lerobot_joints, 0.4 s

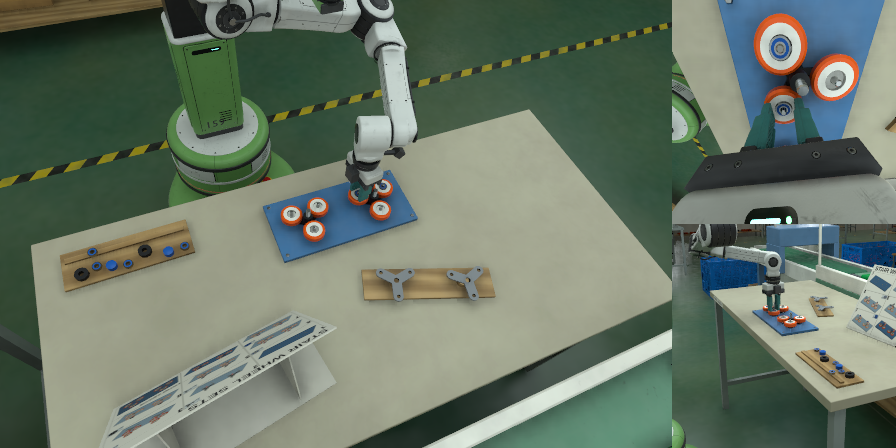R joints -95 77 107 109 -72 -79 65, 632 237 51, 0 0 -100, 99 13 0, 29. Torso joints 461. Base. Camera 1234 -175 1041, -45 27 -85, 39 92 8
{"j1.pos": -95.0, "j2.pos": 77.1, "j3.pos": 106.5, "j4.pos": 108.9, "j5.pos": -72.2, "j6.pos": -79.1, "j7.pos": 65.0, "grip.pos": 31, "t1.pos": 461.1, "forward.pos": 0.0, "left.pos": 0.0, "turn_left.pos": 0.0}

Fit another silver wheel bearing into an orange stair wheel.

{"j1.pos": -95.0, "j2.pos": 79.0, "j3.pos": 104.1, "j4.pos": 111.8, "j5.pos": -74.5, "j6.pos": -81.3, "j7.pos": 63.1, "grip.pos": 35, "t1.pos": 461.1, "forward.pos": 0.0, "left.pos": 0.0, "turn_left.pos": 0.0}
